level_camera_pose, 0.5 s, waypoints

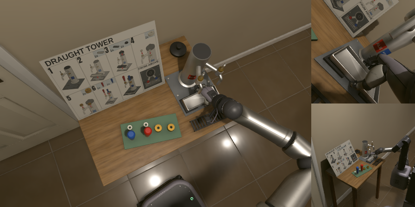R 259 839 304, -6 99 12, -46 -14 88, 53, tips 13 7 104, 18 73 105, 4 73 106, -10 73 102. Base. Camera 1668, 6 95 31, 100 -7 0
R565710326494599512454486588053t500500500i500500500m500500500r500500500 B500500500

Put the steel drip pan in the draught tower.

R565712326499600503454497589038t500518498i500491500m500493499r500496500
